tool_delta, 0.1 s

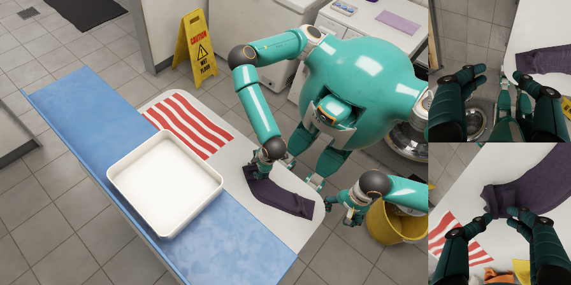R 187 911 487, -5 97 23, 20 24 -95, 24, tips 0 -21 145, 12 20 147, -12 20 147. L 433 866 292, 1 100 -1, -83 1 56, 46, tips 0 32 146, 12 -31 146, -12 -31 147. Base. Camera 1809, 2 83 55, 100 -2 0

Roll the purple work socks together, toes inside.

R500494500488500500501t500500500i500500500m500500500 L500500500500500500499t500500500i500499500m500500500 B500500500
